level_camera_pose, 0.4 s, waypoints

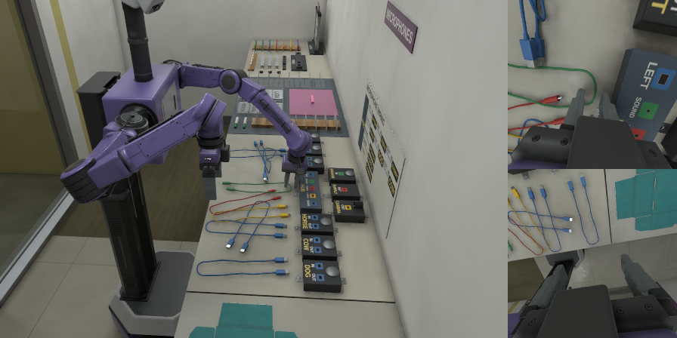R -108 621 891, 0 100 0, -6 0 -100, 94. L 146 924 1325, -9 99 10, 99 10 -6, 28. Base. Camera 951, 0 54 84, 100 0 0
R473655473500600500494500400094 L537731581491599510599510494028 B500500500

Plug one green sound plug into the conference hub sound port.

L525717581483598510596518479028
